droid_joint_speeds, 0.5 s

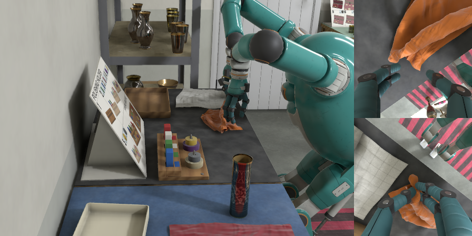R joints 150 51 -106 125 111 -63 -41, 372 -36 58, 1 1 -100, -71 71 0, 0, tips 0 0 144, 12 12 144, -12 9 147. L joints 142 71 -101 135 -75 72 -41, 366 137 58, 1 2 -100, -63 -78 -2, 52, tips 0 36 145, 12 -33 147, -12 -34 147. Torso joints 343. Base. Camera 525 1621 661, 4 -92 -38, -100 -4 1

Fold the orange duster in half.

[-0.01, 0.00, 0.00, 0.00, -0.01, 0.01, 0.00, 1.00, 0.000, 0.000, 0.000, 0.000, 0.000, 0.000, 0.000, 0.000, 0.000, 0.00, -0.09, -0.07, -0.03, -0.03, -0.07, 0.56, 0.59, 0.000, -0.002, 0.000, 0.000, 0.000, 0.000, 0.000, 0.003, -0.003, 0.003, 0.000, 0.000, 0.000]
